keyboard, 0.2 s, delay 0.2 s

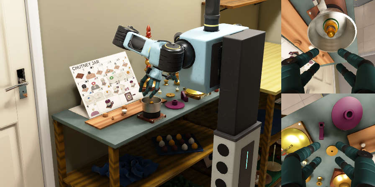R 204 764 2190, -1 100 0, -91 -1 -41, 30, tips 18 -23 131, 19 23 131, -19 23 131, -19 -23 132. L 20 749 1938, -43 89 -17, 37 0 -93, 37, tips 18 27 131, 19 -26 131, -19 -26 131, -19 26 131. Base. Camera 887, 0 36 93, 100 1 0

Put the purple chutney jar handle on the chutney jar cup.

R> d4 f18 s3 L> a45 w1 i4 q4 l8
